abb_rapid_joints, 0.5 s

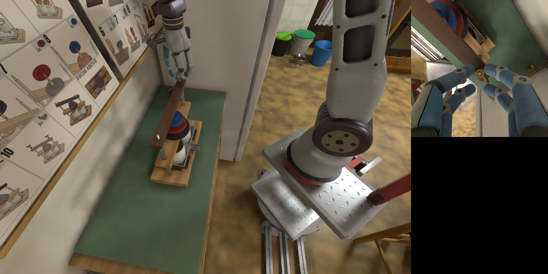R joints 60 18 100 0 62 21, 524 -447 313, 0 0 -100, 16 -99 0, 14, tips 18 -15 146, 18 15 147, -18 15 146, -18 -15 147. Torso joints 454. Base. Camera 742 97 688, -31 -53 -79, -86 51 0
MoveAbsJ [59.5,17.9,100.1,0.2,62.2,21.3], vmax, fine, tool0;
g_MoveTo 13.9;
Set_thumb [18.3,-15.0,146.2];
Set_index [18.4,14.9,146.9];
Set_middle [-18.4,14.7,146.3];
Set_ring [-18.4,-14.7,146.6];
Set_torso [454.2];
Set_base [0.0,0.0,0.0];

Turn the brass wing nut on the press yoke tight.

MoveAbsJ [59.5,18.8,101.6,0.1,59.7,-20.5], vmax, fine, tool0;
g_MoveTo 13.7;
Set_thumb [18.1,-14.2,146.3];
Set_index [18.4,14.3,147.0];
Set_middle [-18.4,14.8,146.3];
Set_ring [-18.4,-15.4,147.0];
